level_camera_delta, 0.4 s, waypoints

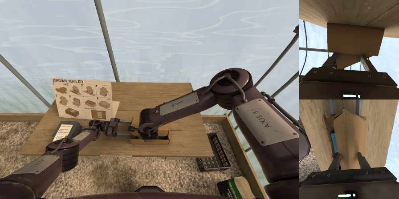R 0 664 335, 1 88 48, 1 -48 88, 52. L -132 707 367, 99 10 -2, 2 0 100, 77. Base. Head 0 49. Camera 1616, 0 76 65, 100 0 0

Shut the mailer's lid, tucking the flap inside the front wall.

R501522495485500501499 L502507500499500503499 B500500500 E499500
